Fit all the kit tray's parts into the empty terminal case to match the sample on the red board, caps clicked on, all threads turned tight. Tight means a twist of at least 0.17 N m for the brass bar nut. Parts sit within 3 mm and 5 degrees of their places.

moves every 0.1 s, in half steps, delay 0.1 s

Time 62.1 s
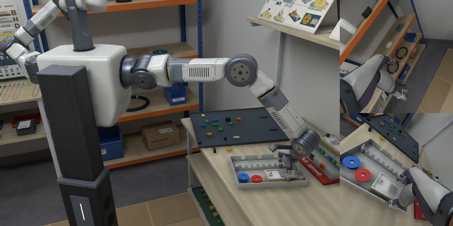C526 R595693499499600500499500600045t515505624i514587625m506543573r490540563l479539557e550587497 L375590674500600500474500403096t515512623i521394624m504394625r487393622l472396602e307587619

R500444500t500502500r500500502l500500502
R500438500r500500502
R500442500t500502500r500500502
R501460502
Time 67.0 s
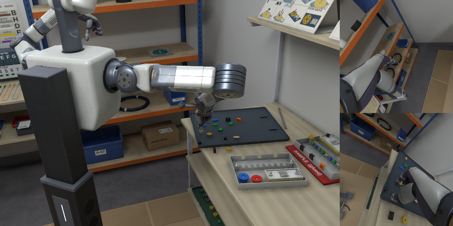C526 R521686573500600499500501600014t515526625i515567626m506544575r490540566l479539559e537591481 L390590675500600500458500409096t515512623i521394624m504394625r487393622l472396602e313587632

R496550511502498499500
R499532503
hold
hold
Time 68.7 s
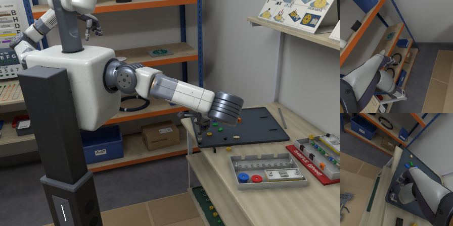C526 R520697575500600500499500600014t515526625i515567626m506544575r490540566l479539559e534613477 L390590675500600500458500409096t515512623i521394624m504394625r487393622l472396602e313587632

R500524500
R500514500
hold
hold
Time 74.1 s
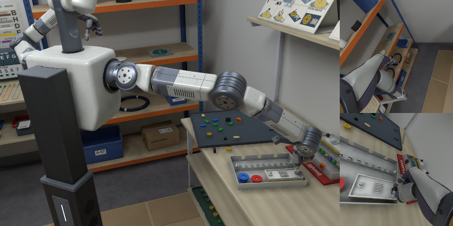C526 R607692499500600501534499594003t515534624i516560626m507544567r490542560l479541554e536599478 L390590675500600500458500409096t515512623i521394624m504394625r487393622l472396602e313587632

hold
Rt501503499i500497499m500500501
Rt500501500i500499500m500500501
Rt500499500i500502500m500500499
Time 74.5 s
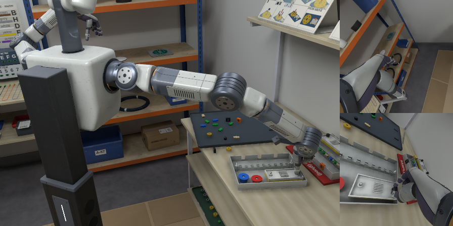C526 R607692499500600501534499594003t515534624i516560626m507544567r490542560l478541554e536599478 L390590675500600500458500409096t515512623i521394624m504394625r487393622l472396602e313587632

Rt500496500i500504500m500500499
Rt500494500i500507500m500500501r500500501
Rt500494500i499505500m500499503r500500502l500500502
Rt500497500m499500505
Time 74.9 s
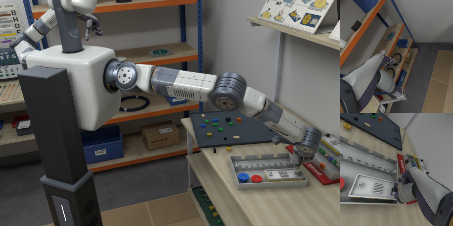C526 R607692500500600501534499594008t515530624i516564626m507544567r490542560l478541554e536599478 L390590675500600500458500409096t515512623i521394624m504394625r487393622l472396602e313587632

Rm499500505r500500502
R500498500m499501503r500500502l500500502
R500492500m500500502
R500484500m500500502r500500502
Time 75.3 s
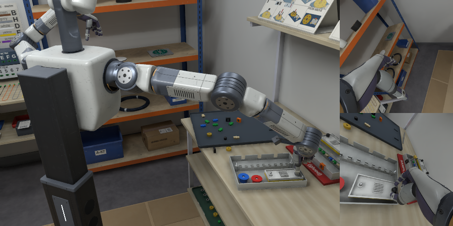C526 R607692500500600501534499594013t515527624i515567626m506543573r490542563l478541557e536598478 L390590675500600500458500409096t515512623i521394624m504394625r487393622l472396602e313587632

R499480498l500500501
R499480492
R498488479498500501500r500499501l500499501
R497496473497500499500
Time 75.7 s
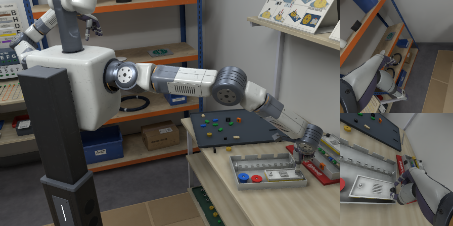C526 R607689499500600501534499594013t515527624i515567626m506543574r490542564l478540558e537594480 L390590675500600500458500409096t515512623i521394624m504394625r487393622l472396602e313587632

R498502475r500499501l501499501
R498504486r500499501
R497508493
R498510496
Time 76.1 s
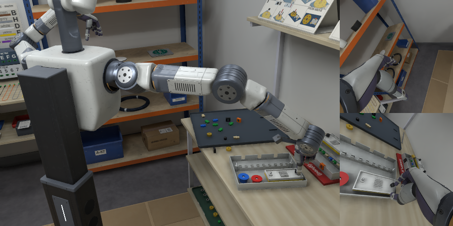C526 R607689494501600500534500594013t515527624i515567626m506543574r490540566l479539559e537594480 L390590675500600500458500409096t515512623i521394624m504394625r487393622l472396602e313587632

R499510498
R498514496
R498520494
R498524494
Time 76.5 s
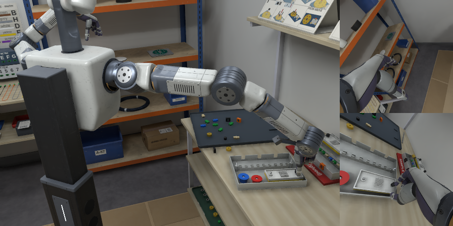C526 R607689494501600500534499594013t515527624i515566626m506543574r490540566l479539559e537595480 L389590675500600500458500409096t515512623i521394624m504394625r487393622l472396602e313587632

R498524494
R498520494
R498508496i500501500
R499496498
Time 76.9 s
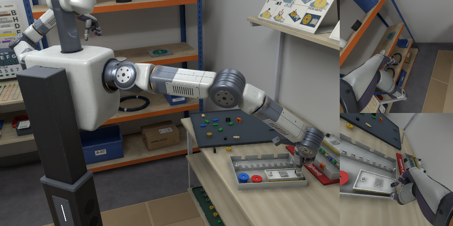C526 R607690495502600501534498594012t515527624i515565625m506543574r490540566l479539559e536597479 L389590675500600500458500409096t515512623i521394624m504394625r487393622l472396602e313587632

R500488500
R499482503
hold
hold
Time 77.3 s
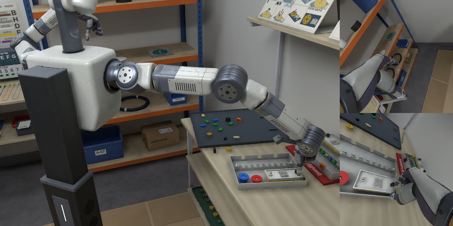C526 R607688494501600500534500594013t515527624i515566625m506543574r490540566l479539559e537592481 L390590675500600500458500409096t515512623i521394624m504394625r487393622l472396602e313587632

hold
hold
R502500499
hold
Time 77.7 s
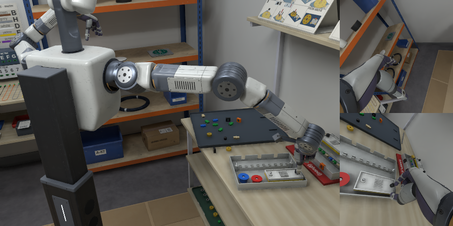C526 R607687494501600500534500594013t515527624i515566625m506543574r490540566l479539559e537592481 L390590675500600500458500409096t515512623i521394624m504394625r487393622l472396602e313587632

R498494501t501499500i500501500
R496478506e507472521
R489464520t500499500
R472468545
